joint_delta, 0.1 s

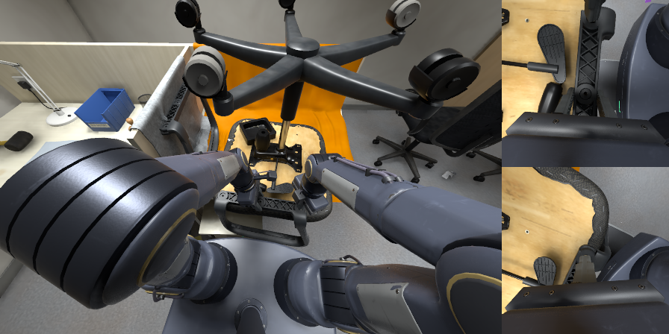R joints -93 26 -77 130 7 50 72, 289 -124 110, 0 0 -100, -87 -49 0, 0. L joints 94 -35 111 130 49 47 72, 290 18 93, -1 -37 -93, -100 2 0, 42. Torso joints 395. Base. Head 9 54. Camera 43 11 649, 57 9 -81, 15 -99 0

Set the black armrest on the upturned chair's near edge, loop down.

R495499496503500499504500 L499500500501501500500512 E500500
